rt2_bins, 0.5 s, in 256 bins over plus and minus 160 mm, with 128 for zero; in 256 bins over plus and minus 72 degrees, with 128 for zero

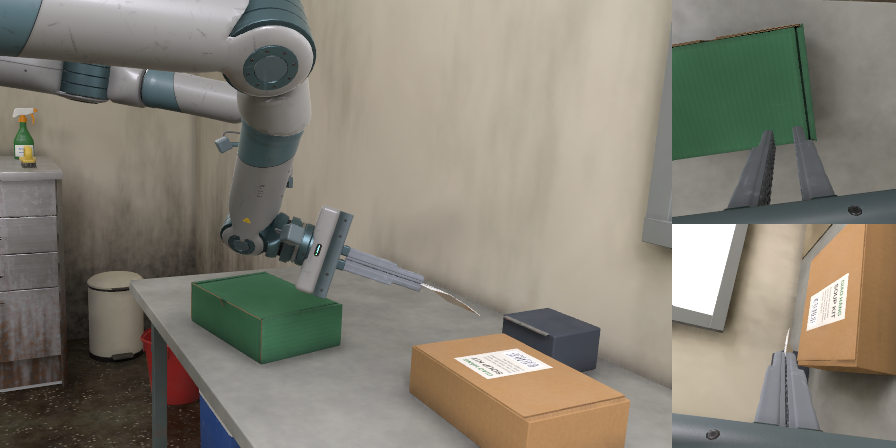R 788 -317 170, 75 -60 -28, -32 4 -95, 0. L 772 86 148, 0 0 -100, 0 100 0, 22. Base. Camera 99 -1003 434, 61 77 -19, 79 -61 4

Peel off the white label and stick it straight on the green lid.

0 83 222 130 128 132 137 255 128 128 128 128 128 128 212 128 128 128
